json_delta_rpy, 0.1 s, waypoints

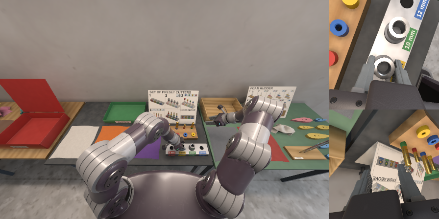R 515 -341 158, 44 48 -76, -74 67 -1, 50. L 353 -129 71, 9 -46 -88, -98 -19 0, 35. Base. Head 0 48. Camera 22 -2 836, 67 0 -74, 0 -100 0

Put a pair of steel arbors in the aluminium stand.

{"right": {"position": {"x": -0.1, "y": -0.2, "z": 0.0}, "rotation": {"roll": -0.4, "pitch": -0.1, "yaw": 0.3}}, "left": {"rotation": {"roll": -0.1, "pitch": 0.0, "yaw": 0.4}, "grip": 0.53}, "base": {"forward": -0.3, "left": 0.0, "turn_left": 0.0}, "head": {"pan": 0.6, "tilt": -0.1}}
